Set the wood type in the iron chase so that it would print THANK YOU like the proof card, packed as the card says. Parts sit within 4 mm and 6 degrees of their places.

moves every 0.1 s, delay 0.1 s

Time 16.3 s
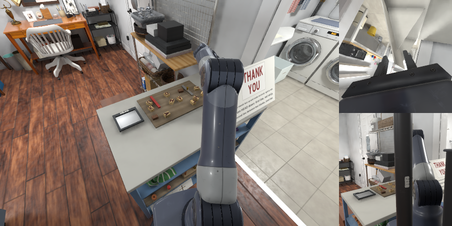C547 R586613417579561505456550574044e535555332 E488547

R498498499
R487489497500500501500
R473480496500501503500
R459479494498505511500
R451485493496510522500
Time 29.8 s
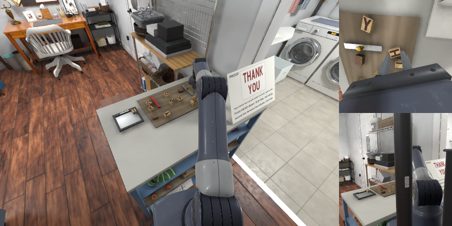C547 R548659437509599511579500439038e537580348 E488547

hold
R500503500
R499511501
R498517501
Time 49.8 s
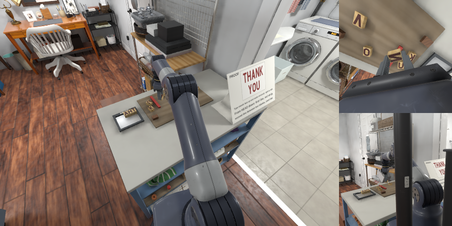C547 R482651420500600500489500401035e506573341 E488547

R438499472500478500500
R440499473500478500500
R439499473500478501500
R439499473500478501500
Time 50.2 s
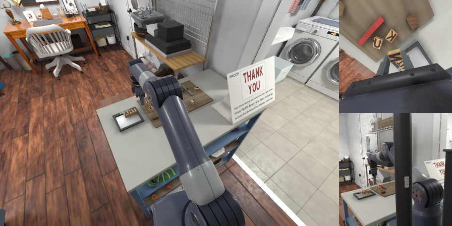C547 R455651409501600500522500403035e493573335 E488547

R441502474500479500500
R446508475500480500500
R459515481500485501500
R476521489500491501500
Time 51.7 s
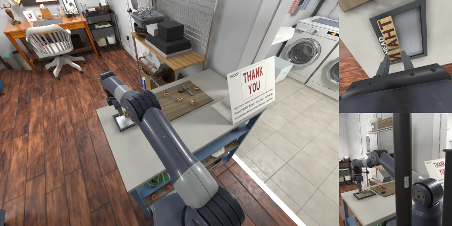C547 R429660398501600500552500415035e479583332 E488547

R502500499
R502502499
R501504499
R501505499
R501504499
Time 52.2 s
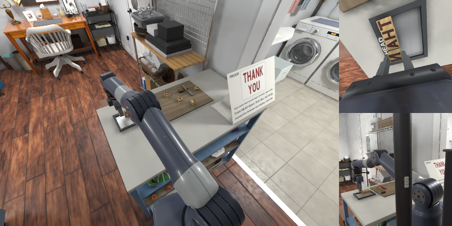C547 R429662398501600500552500415035e479584332 E488547

R501504499
R501505499
R501505499
R501504500
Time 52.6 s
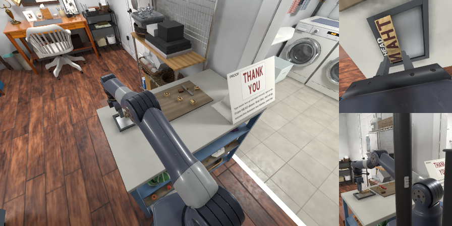C547 R429664398501600500552500415035e479585332 E488547

R501504500
R502504500
R502503500
R502502501
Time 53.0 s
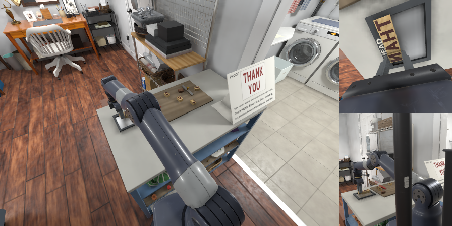C547 R429667398501600500552500415035e479586333 E488547

R501501501
R501501500
hold
hold
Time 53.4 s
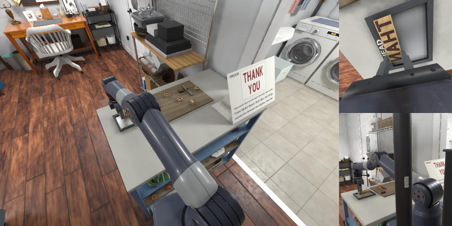C547 R429668398500600500552500415035e479586333 E488547

R502499499
hold
hold
R501499500500500500510
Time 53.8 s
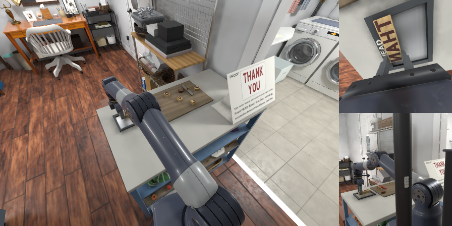C547 R429668398500600500552500415035e479586333 E488547

R501499500500500500509
hold
hold
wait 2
R501493499
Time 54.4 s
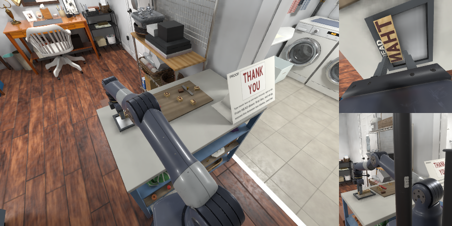C547 R429668398500600500552500415044e479587333 E488547

R502481499
R508470501
R521466505500498500500
R536471510500496500500
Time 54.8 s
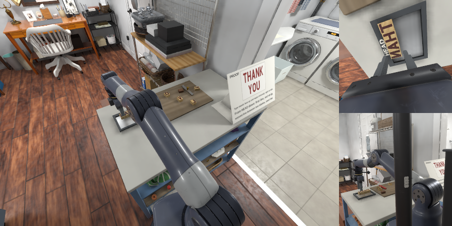C547 R433657399500600500553500415044e482580332 E488547

R548483514500494500500
R553494516500493500500
R555498517500494500500
R555500516500494500500
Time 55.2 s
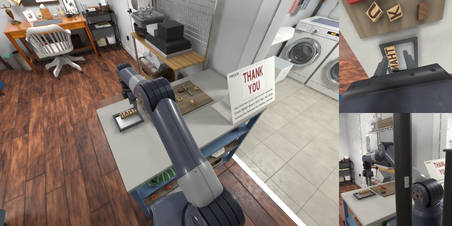C547 R455653406500600500561500421044e494571334 E488547

R549504514500494500500
R539509512500495500500
R526514508
R514514503500499499500
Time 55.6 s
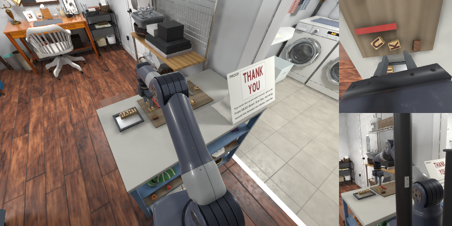C547 R472657411499600500566500425044e502570337 E488547

R506507501
hold
hold
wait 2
R499508501500498501500
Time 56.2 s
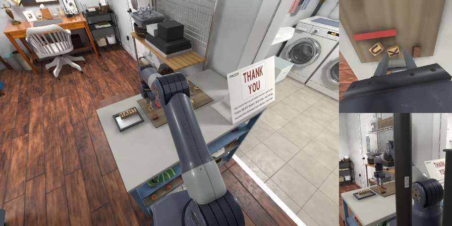C547 R473659412500600500566500425044e502570338 E488547

R498517504501497501500
R499520503
R500516501
R501510499
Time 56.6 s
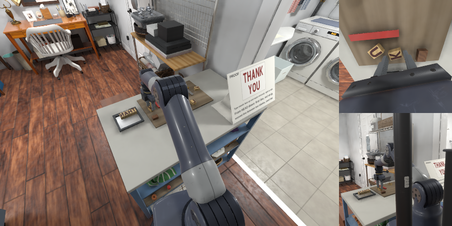C547 R472667413500600500568501427044e501575340 E488547

hold
hold
hold
R501499500500500500460
R501499500500500500460
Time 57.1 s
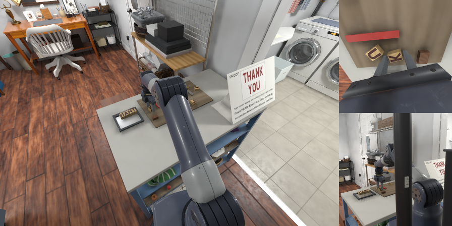C547 R472668413500600501568501427044e501575340 E488547

R501499499500500500460
hold
R500497499
R500489499
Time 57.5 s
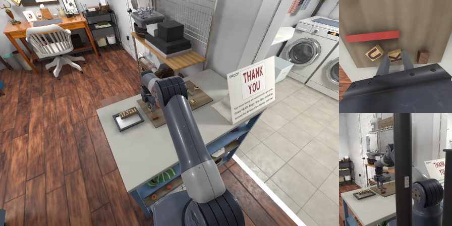C547 R472668413500600500568500427035e501575340 E488547

R501478499
R500465499500498500500
R497458498500493500500
R488463494500477500500
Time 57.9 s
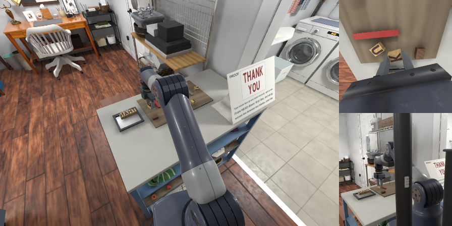C547 R472657413500600501570501429035e502569337 E488547

R479476489500461500500
R473488488500453500500
R472496489500452500500
R473499489500452500500
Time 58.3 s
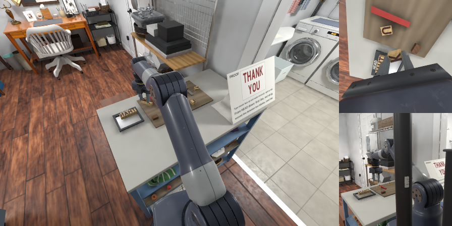C547 R462648409499600500598501479035e497569334 E488547

R473499488500451500500
R474499488501451500500
R473499488501450500500
R473499489500452500500
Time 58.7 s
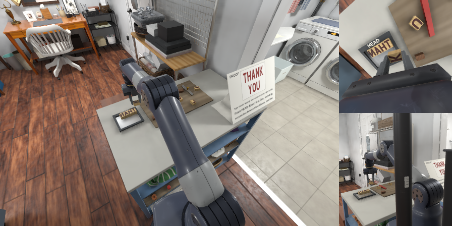C547 R450648405499600500586501552035e491571332 E488547

R474499489500452499500
R473500489501451500500
R473499488501452500500
R473500488500451500500
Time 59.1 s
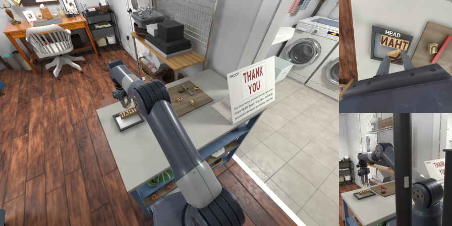C547 R438648400500600500529500596035e484575331 E488547

R474501489500453500500
R476512490501457500500
R481522492501464500500
R488527494500477500500
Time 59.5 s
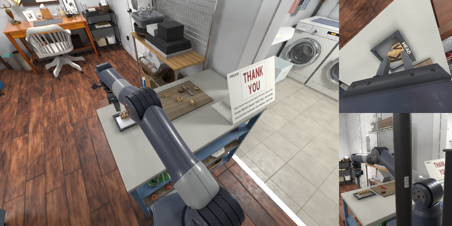C547 R426652396501600500463500593035e478582330 E488547

R495525497500489501500
R499515499
hold
R501499499500500500500
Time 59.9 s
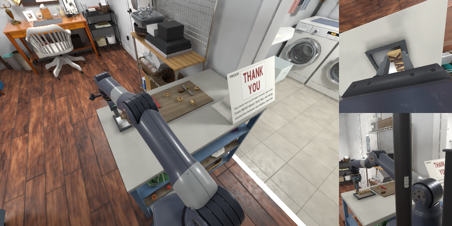C547 R424661395500600500448500586035e477585331 E488547

hold
hold
R502501499
R502504498
R501504499
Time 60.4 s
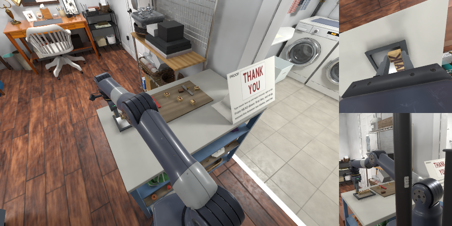C547 R424661395500600500448500586035e477585331 E488547

R500504499
R501505499
R501504499
R502503500
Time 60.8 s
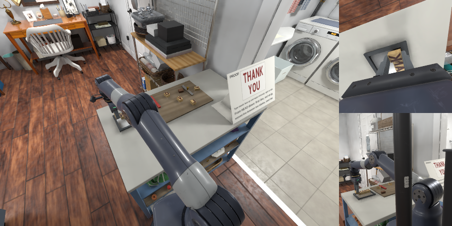C547 R424664395500600500448500586035e476586331 E488547

R502502500
R502503500
R501504499
R501505499
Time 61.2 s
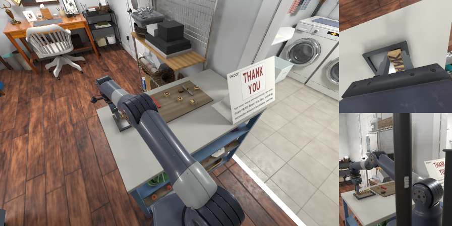C547 R424665395500600500448500586035e476586331 E488547

R501503500
R501502500
R501502500
R501502499
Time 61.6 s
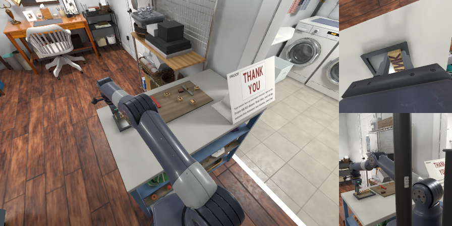C547 R424667395500600500448500586035e476587331 E488547

hold
R501499499
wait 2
R501499500500499500510
R501499500500499500509
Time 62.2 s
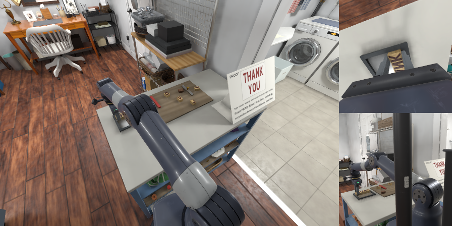C547 R424668395500600500448500586035e476588331 E488547

hold
hold
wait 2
R501493499
R502479499500501500500
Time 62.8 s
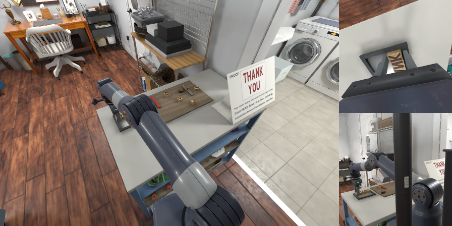C547 R424668395500600500448500585044e476587331 E488547

R508468503500507500500
R524466511500518500500
R539473519500529501500
R549485525500537501500
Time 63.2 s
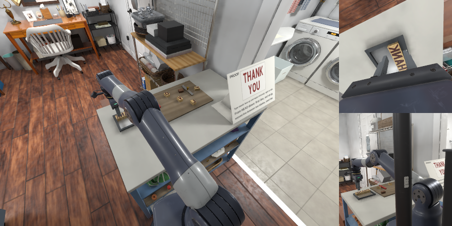C547 R431655399500600500464500593044e482579332 E488547

R554494529500541500500
R555499530500543500500
R554499529500542500500
R556499530500543500500
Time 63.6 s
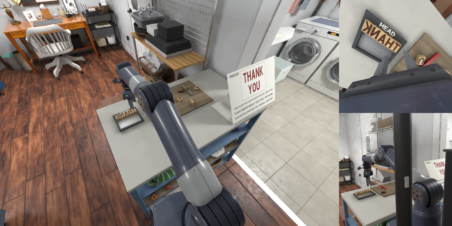C547 R453653411500600500526500597044e494577338 E488547

R554500528500541500500
R548503525500537500500
R541508522500532500500
R528515514500522500500
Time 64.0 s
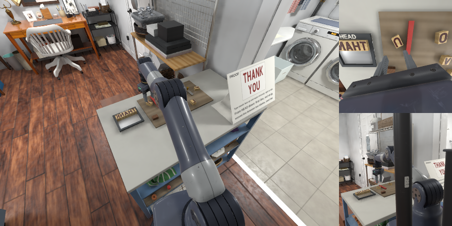C547 R475654423500600500576500566044e504581344 E488547

R516515507500512500500
R507509502
hold
hold
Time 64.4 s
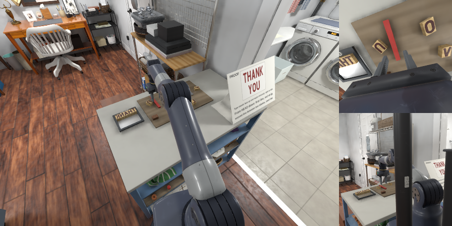C547 R481659426500600500585500553044e506583346 E488547

hold
hold
hold
R500499499
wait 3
R501507500500500500482
R501514500
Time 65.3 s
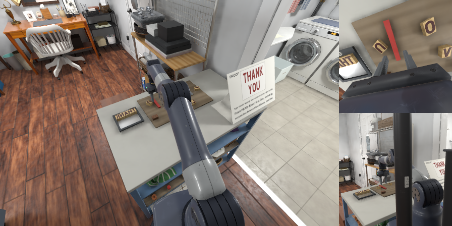C547 R481661426500600500585500553040e505584346 E488547

R501518500
R501518499500501500500
R501516499
R501513499
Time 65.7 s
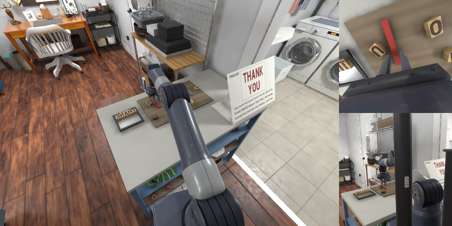C547 R481668426500600500585500552026e505587347 E488547

hold
R500501500
R500499500
hold
